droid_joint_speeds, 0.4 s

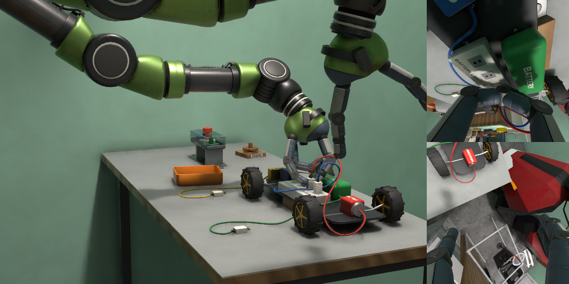R joints -12 68 34 8 -113 14, 810 -52 218, 45 8 -89, 89 -4 45, 126, tips 0 -75 146, 12 74 147, -12 74 147. L joints 13 48 40 47 -60 152, 773 238 63, -3 -50 -86, 98 -19 8, 0, tips 0 11 144, 12 22 97, -12 -12 146. Torso joints 605. Camera 494 -894 359, 7 98 -19, 100 -8 0

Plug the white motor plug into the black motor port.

[0.00, -0.01, 0.02, 0.00, -0.01, 0.00, 0.00, 0.000, 0.000, 0.000, 0.000, 0.000, 0.000, 0.000, 0.000, 0.000, -0.01, -0.32, 0.54, 0.04, 0.10, -0.11, 1.00, 0.000, 0.000, 0.000, 0.000, 0.000, 0.000, 0.000, 0.000, 0.000, 0.000]
